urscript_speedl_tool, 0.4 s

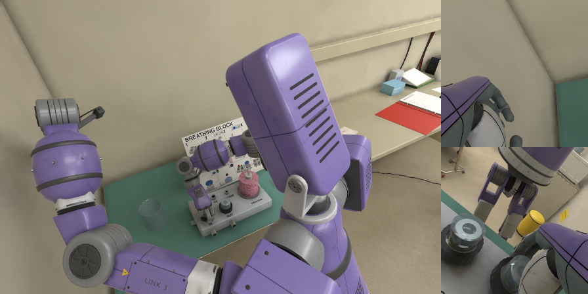R -117 833 639, -1 100 0, 50 0 -86, 54, tips 15 15 125, 24 84 125, 6 84 125, -10 40 66. L -426 425 510, 0 100 1, 82 0 -57, 12, tips 17 -28 106, 17 -66 108, 6 -43 74, -10 -41 66. Base. Camera 910, -4 61 79, 100 7 0

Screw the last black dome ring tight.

speedl(in_tool([0.006, 0.002, 0.000, 0.02, 0.02, 1.87]), a=5) # right
rq_move(158) # right
set_thumb([0.004, 0.030, -0.005]) # right
set_index([-0.002, -0.016, -0.002]) # right
set_middle([0.000, -0.018, -0.003]) # right
set_ring([0.000, 0.000, -0.012]) # right
speedl(in_tool([0.000, 0.000, 0.000, 0.00, 0.00, 0.00]), a=5) # left
rq_move(222) # left
set_thumb([0.000, 0.000, 0.000]) # left
set_index([0.000, 0.000, 0.000]) # left
set_middle([0.000, 0.000, 0.000]) # left
set_ring([0.000, 0.000, 0.000]) # left
set_base([0.000, 0.000, 0.000])
